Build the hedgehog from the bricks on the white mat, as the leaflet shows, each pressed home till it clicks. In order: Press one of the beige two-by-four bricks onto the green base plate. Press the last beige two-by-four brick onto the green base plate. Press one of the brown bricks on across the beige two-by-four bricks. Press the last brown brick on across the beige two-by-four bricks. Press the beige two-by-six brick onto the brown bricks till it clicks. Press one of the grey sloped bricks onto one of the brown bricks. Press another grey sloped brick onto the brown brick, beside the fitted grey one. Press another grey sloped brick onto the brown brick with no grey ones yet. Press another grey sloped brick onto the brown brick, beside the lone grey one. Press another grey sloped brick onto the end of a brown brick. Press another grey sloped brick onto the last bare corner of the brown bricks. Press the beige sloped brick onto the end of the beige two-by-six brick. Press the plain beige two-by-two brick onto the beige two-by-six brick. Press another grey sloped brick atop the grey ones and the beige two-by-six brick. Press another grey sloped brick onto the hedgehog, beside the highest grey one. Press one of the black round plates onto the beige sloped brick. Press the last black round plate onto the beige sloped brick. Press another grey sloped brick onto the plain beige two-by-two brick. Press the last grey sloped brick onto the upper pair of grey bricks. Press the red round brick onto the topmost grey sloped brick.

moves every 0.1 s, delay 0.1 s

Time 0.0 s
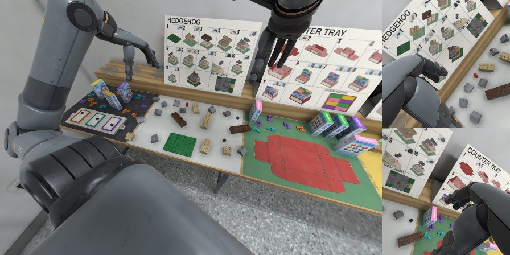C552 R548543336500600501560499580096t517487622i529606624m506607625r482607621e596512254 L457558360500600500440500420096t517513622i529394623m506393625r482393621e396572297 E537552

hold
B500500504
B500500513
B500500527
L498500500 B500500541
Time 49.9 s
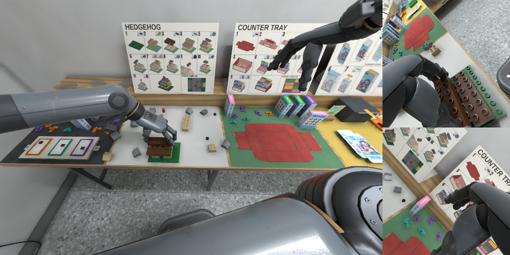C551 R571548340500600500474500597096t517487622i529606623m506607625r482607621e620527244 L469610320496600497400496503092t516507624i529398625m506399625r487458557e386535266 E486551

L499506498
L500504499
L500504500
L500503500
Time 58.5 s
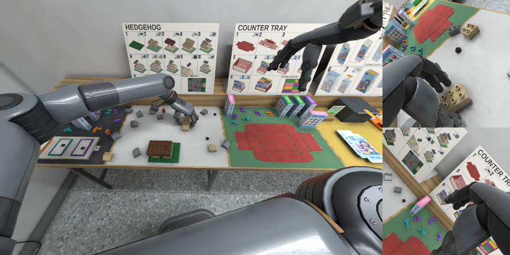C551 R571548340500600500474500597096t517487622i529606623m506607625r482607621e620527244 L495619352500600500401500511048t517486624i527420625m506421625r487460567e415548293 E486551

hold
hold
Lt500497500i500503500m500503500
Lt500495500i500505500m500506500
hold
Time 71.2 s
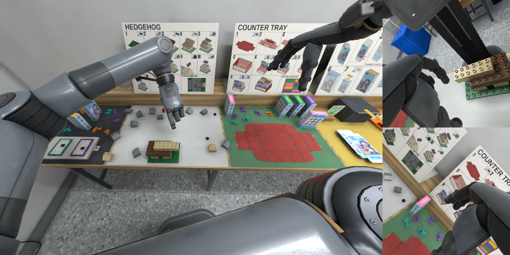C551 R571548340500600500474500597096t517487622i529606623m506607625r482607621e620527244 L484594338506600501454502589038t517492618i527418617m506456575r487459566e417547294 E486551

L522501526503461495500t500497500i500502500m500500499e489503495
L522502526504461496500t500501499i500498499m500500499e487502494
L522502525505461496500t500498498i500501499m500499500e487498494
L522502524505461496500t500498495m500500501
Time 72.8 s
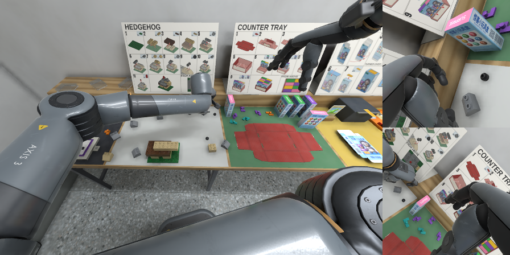C551 R571548340500600500474500597096t517487622i529606623m506607625r482607621e620526244 L519611377479595522442506419025t517482608i527425609m506456575r487459566e437552299 E486551

L499505500
hold
hold
L500510499501499501500
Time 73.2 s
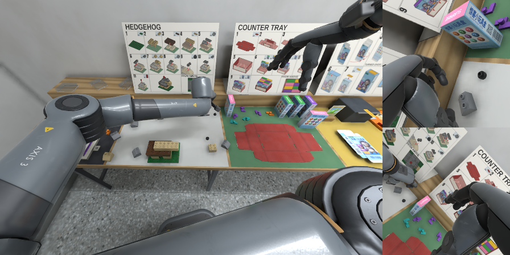C551 R571547340500600500474500597096t517487622i529606623m506607625r482607621e620526244 L519612377480595522442506419025t517482608i527425609m506456575r487459566e438553299 E486551

L499520498
L499521498500499501500
L499516499e502505499
L500511499
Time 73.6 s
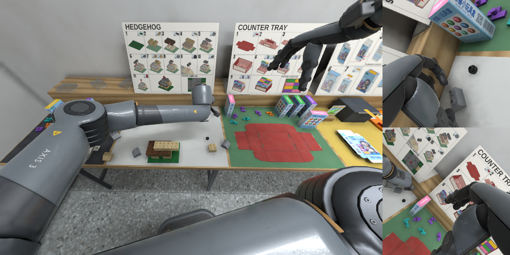C551 R571547340500600500474500597096t517487622i529606623m506607625r482607621e620527244 L519620377478595522443506418025t517482608i527425609m506456575r487459566e439556299 E486551

L500507500
hold
L499502500
hold
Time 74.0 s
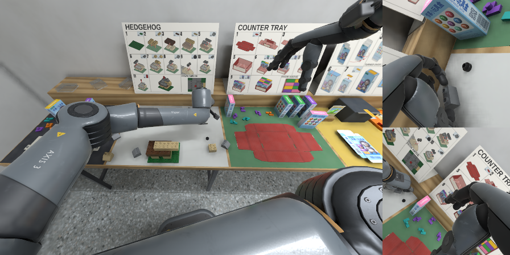C551 R571548340500600500474500597096t517487622i529606623m506607625r482607621e620526244 L519622377478595522443506418025t517482608i527425609m506456575r487459566e439558299 E486551

hold
L500499500t500497500i500503500
Lt500495500i499505500
Li499505500
Li499505500
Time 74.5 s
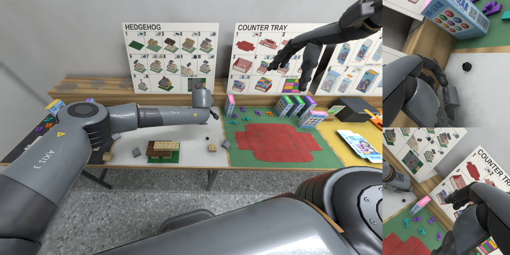C551 R571548340500600500474500597096t517487622i529606623m506607625r482607621e620527244 L519622377478595522443506418019t517478608i526429609m506456575r487459566e439558299 E486551

Lt500498500i499505500
Li499505500
Lt500502499i500501499
Lt501495498i500506497m500500498r500500499
Lt501488496i499511494m500500497r500500497
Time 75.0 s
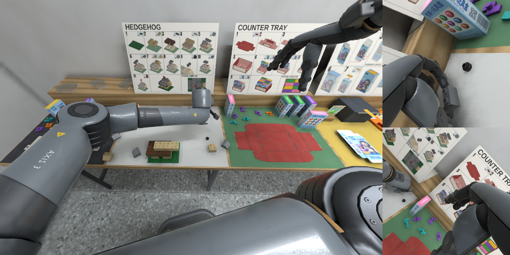C551 R571548340500600500474500597096t517487622i529606623m506607625r482607621e620527244 L519622377478595522443506418017t517478607i526433609m506456575r487459566e439558299 E486551

Lt502484495i499514493
L500499500i499514493m500500497r500500497
L500492500t502484495i498517492m500500497r500500497
L500484500m500500497
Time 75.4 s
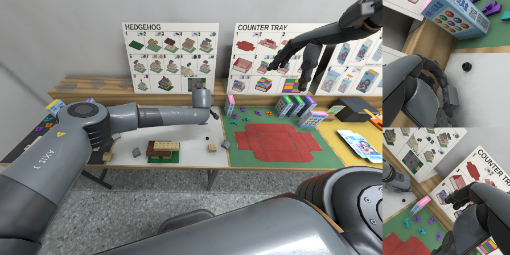C551 R571548340500600500474500597096t517487622i529606623m506607625r482607621e620527244 L519622377478595522443506418014t517476607i526434609m506456572r487459563e439558299 E486551

L498476498m500500497r500500497
L496470495500501500500t503484494m500500497
L488468488500503500500m500500497r500499497e477479498
L479468479500506500500
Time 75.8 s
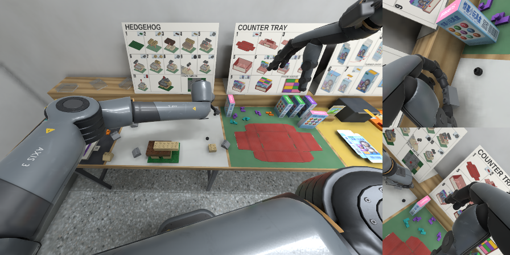C551 R571548340500600500474500597096t517487622i529606623m506607625r482607621e620526244 L518613376478595523443506418014t516476608i526434610m506456568r487459560e436553299 E486551

L469475469500511500500m500500497r500499498
L463483463499516500500
L460490460499519500500m500499498r500499498e443486473
L459495459499519501500e445484467
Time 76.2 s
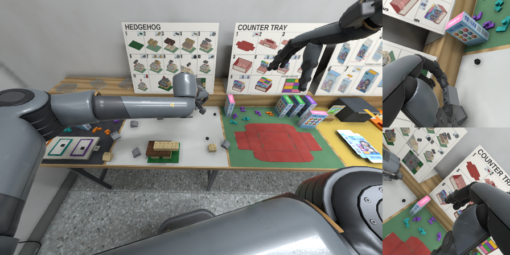C551 R571548340500600500474500597096t517487622i529606623m506607625r482607621e620526244 L504601362483595527428507431014t517475608i526434610m506456565r487458557e410544290 E486551

L459498458499520501500e449485462
L459499459499521500500e455484458
L458501459499521500500
L458503459498520501500
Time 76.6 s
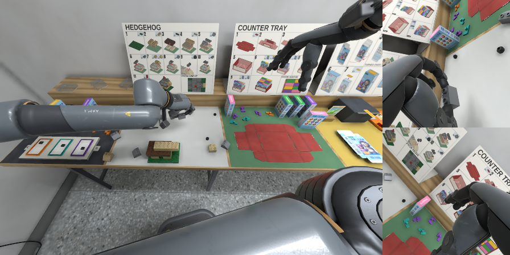C551 R571548340499600500474500597096t517487622i529606623m506607625r482607621e620527244 L488600346491595531412507453014t517475608i526434610m506455564r486457556e393539277 E486551

L463504463498519501500
L469505469499517500500
L478506478499511500500
L485508485499506500500
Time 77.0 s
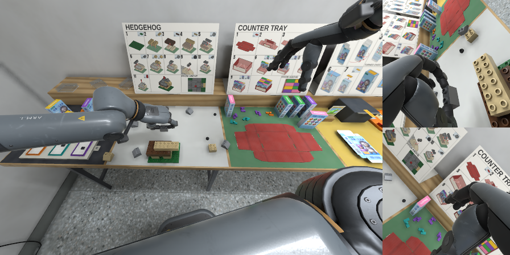C551 R571548340500600500474500597096t517487622i529606623m506607625r482607621e620527244 L473601330499595532403507479014t517475608i526434610m506455564r486457556e382531257 E486551

L492506492499503500500
hold
hold
hold
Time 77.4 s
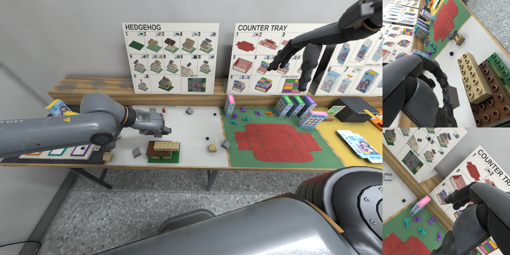C551 R571548340500600500474500597096t517487622i529606623m506607625r482607621e620527244 L469603326502595531401507484014t517475608i526434610m506455564r486457556e380531252 E486551

L501500497499498500500
L501501495499497499500
L501503496
L501506498500499499500
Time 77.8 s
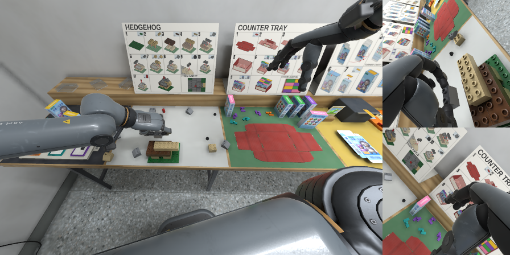C551 R571548340500600500474500597096t517487622i529606623m506607625r482607621e620527244 L469604325501595530402507482014t517475608i526434610m506455564r486457556e380531252 E486551

L500509499
L500512499
L500511498e500502502
L499508497
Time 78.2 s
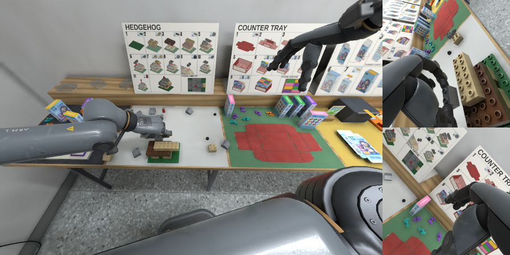C551 R571548340500600500474500597096t517487622i529606623m506607625r482607621e620526244 L469608324502595530402508481014t517475608i526434610m506455564r486457556e379533253 E486551

L500505498
L500504499
L500504500
L500504500
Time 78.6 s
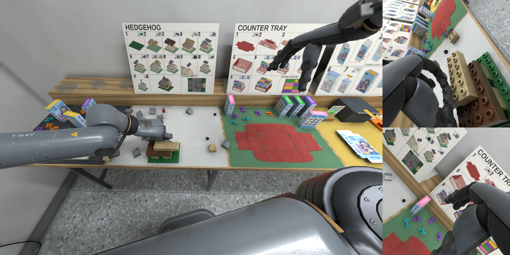C551 R571548340500600500474500597096t517487622i529606623m506607625r482607621e620527244 L469610323502595530402508481014t517475608i526434610m506455564r486457556e379534253 E486551

hold
hold
L500504500501500500500
L499506499502500500500t503484494i498518490m500500499
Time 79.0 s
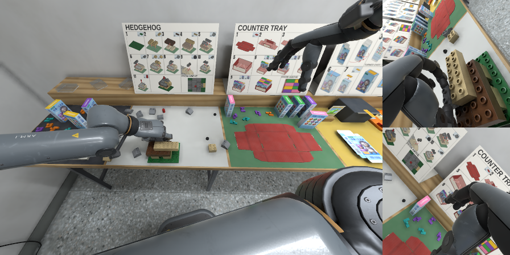C551 R571548340500600500474500597096t517487622i529606623m506607625r482607621e620527244 L469611323502595530402508481014t517475608i526434610m506455564r486457556e379534253 E486551

L499507499502500500500
L499508499502500500500
hold
L499508500
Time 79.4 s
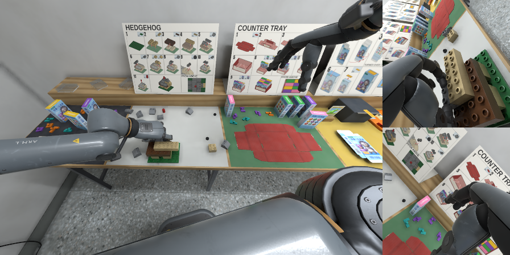C551 R571548340500600500474499597096t517487622i529606623m506607625r482607621e620527245 L469611324502594534402509481014t516475607i526434609m506455563r486457556e379537252 E486551

hold
hold
L499504500t502492498i499510496
L499501500t501500500i500501500
Lt500501500i500499500
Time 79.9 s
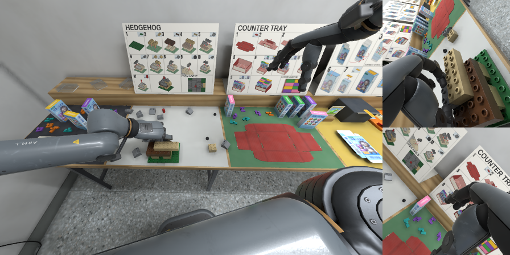C551 R571548340500600500474500597096t517487622i529606623m506607625r482607621e620527244 L469611323502594534402509481014t516475607i526433609m506455563r486457556e379536252 E486551

L500501500t500502500i500498500
L500500500t500503500i500498500
Lt500503500i500498500
Lt501505500i501495500m500501504r500501504
L500497500t501503500m500502507r500501505
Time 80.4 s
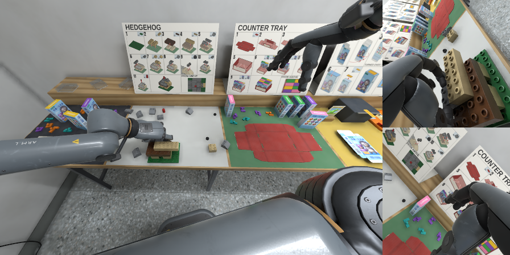C551 R571548340500600500474500597096t517487622i529606623m506607625r482607621e620527244 L469611323502594534402509481019t516478607i526431610m506455563r486457556e379536252 E486551

L500489500t501501500i500497499m500501508r500501505
L500481502m500500507r500501506
L499479508m500500505r500501505
L498481516498499500500m500500503r500501504
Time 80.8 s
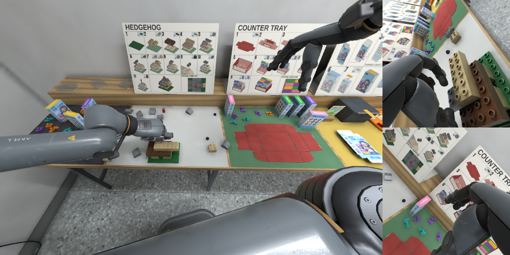C551 R571548340500600500474500597096t517487622i529606623m506607625r482607621e620527244 L469606324502594534402509481022t517481607i526427609m506456572r487459563e379532251 E486551

L495486530494497500500
L493491541491495501500r500500501
L492496548489494501500m500500501r500500501
L491500551488493500500e521505537
